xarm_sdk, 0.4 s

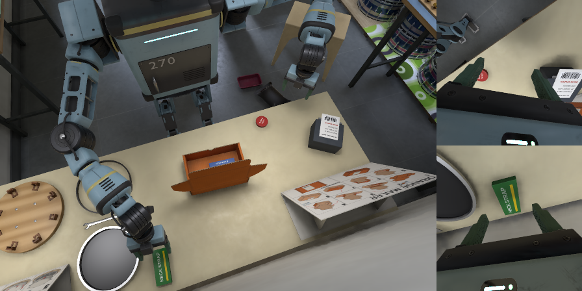R 672 -264 933, 43 -3 -90, 8 100 0, 85. L 248 449 980, 1 0 -100, 71 70 1, 93. Base. Camera 761 -58 1873, -39 12 -91, 31 95 -1
right.set_servo_cartesian([672.3, -263.8, 933.1, -179.9, 25.5, 175.7])
right.set_gripper_position(660)
left.set_servo_cartesian([247.7, 449.2, 980.2, 179.4, 0.3, 134.4])
left.set_gripper_position(715)
base.move(0.0, 0.0, 0.0)

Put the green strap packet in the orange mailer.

right.set_servo_cartesian([677.9, -266.6, 866.0, -179.9, 25.7, 175.7])
left.set_servo_cartesian([248.0, 449.1, 980.1, 179.5, 0.3, 134.4])
base.move(-0.1, 0.0, 0.0)
